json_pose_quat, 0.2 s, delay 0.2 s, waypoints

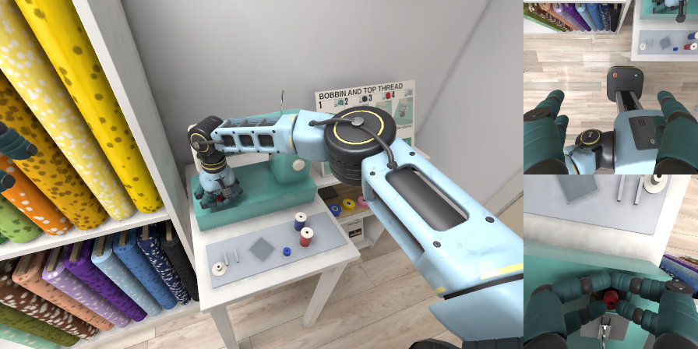R 557 -45 80, -3 0 -100, -18 98 0, 0, tips 19 -6 108, 19 7 108, -19 13 110, -19 -13 110. L 302 174 467, 0 0 -100, 0 -100 0, 112, tips 19 66 131, 19 -66 131, -19 -66 131, -19 66 131. Base. Head -18 42. Camera 133 -25 561, 71 -23 -67, -31 -95 0
{"right": {"position": [0.557, -0.045, 0.080], "rotation": [0.014, 0.092, -0.996, 0.001], "gripper": 0.000, "thumb": [0.019, -0.006, 0.108], "index": [0.019, 0.007, 0.108], "middle": [-0.019, 0.013, 0.110], "ring": [-0.019, -0.013, 0.110]}, "left": {"position": [0.302, 0.174, 0.467], "rotation": [0.001, 1.000, 0.001, 0.000], "gripper": 0.112, "thumb": [0.019, 0.066, 0.131], "index": [0.019, -0.066, 0.131], "middle": [-0.019, -0.066, 0.131], "ring": [-0.019, 0.066, 0.131]}, "base": [0.000, 0.000, 0.000], "head": [-0.315, 0.733]}

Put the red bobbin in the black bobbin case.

{"right": {"position": [0.559, -0.044, 0.073], "rotation": [0.013, 0.090, -0.996, 0.001], "gripper": 0.001, "thumb": [0.019, -0.005, 0.109], "index": [0.019, 0.005, 0.107], "middle": [-0.019, 0.008, 0.108], "ring": [-0.019, -0.008, 0.108]}, "left": {"position": [0.303, 0.173, 0.467]}, "head": [-0.298, 0.730]}
